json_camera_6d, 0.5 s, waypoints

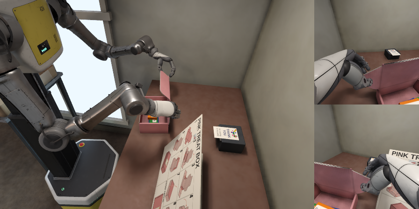R 51 34 834, 15 28 95, 99 -2 -15, 26, tips 15 30 134, 25 72 136, 7 72 135, -11 73 131. L 60 -176 1078, 13 98 13, -99 12 4, 25, tips 15 -31 134, 25 -73 135, 7 -71 135, -11 -71 132. Base. Camera 1551, -1 -76 -65
{"right": {"position": [0.051, 0.034, 0.834], "rotation": [0.022, -0.960, 0.279, 0.988, -0.022, -0.153], "gripper": 0.026, "thumb": [0.015, 0.030, 0.134], "index": [0.025, 0.072, 0.136], "middle": [0.007, 0.072, 0.135], "ring": [-0.011, 0.073, 0.131]}, "left": {"position": [0.060, -0.176, 1.078], "rotation": [-0.025, 0.132, -0.991, -0.991, 0.124, 0.042], "gripper": 0.025, "thumb": [0.015, -0.031, 0.134], "index": [0.025, -0.073, 0.135], "middle": [0.007, -0.071, 0.135], "ring": [-0.011, -0.071, 0.132]}, "base": [0.000, 0.000, 0.000]}

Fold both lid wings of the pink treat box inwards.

{"right": {"position": [0.058, 0.041, 0.854], "rotation": [0.025, -0.960, 0.279, 0.990, -0.016, -0.142], "gripper": 0.019, "thumb": [0.015, 0.033, 0.134], "index": [0.025, 0.067, 0.135], "middle": [0.007, 0.071, 0.135], "ring": [-0.012, 0.071, 0.131]}, "left": {"position": [0.066, -0.153, 1.081], "rotation": [-0.026, 0.136, -0.990, -0.993, 0.109, 0.041], "gripper": 0.022, "thumb": [0.016, -0.032, 0.134], "index": [0.025, -0.071, 0.135], "middle": [0.007, -0.069, 0.135], "ring": [-0.011, -0.068, 0.132]}, "base": [0.000, 0.000, 0.000]}
